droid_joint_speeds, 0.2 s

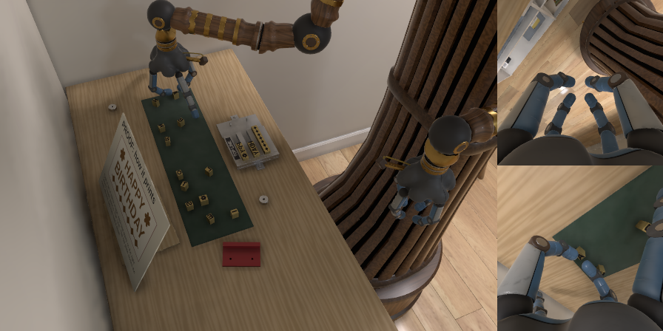R joints -10 14 42 89 -10 -99 -40, 572 -464 850, 0 0 -100, 99 13 0, 18, tips 0 -19 163, 146 0 157, 0 19 163, -145 0 158. L joints -5 -50 1 137 1 -87 94, 177 240 874, 0 0 -100, -1 -100 0, 34, tips 0 27 179, 27 0 179, 0 -27 178, -27 0 179. Torso joints 558. Base. Camera 826 638 1844, -27 -57 -78, -91 42 0

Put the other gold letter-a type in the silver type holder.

[0.00, 0.00, -0.01, -0.06, 0.00, 0.06, 0.01, 0.91, 0.000, 0.000, 0.000, 0.000, 0.000, 0.000, 0.000, 0.000, 0.000, 0.000, 0.000, 0.000, 0.00, 0.00, 0.00, 0.00, 0.00, 0.00, 0.00, 0.82, 0.000, 0.000, 0.000, 0.000, 0.000, 0.000, 0.000, 0.000, 0.000, 0.000, 0.000, 0.000, 0.000, 0.000, 0.000, 0.00]
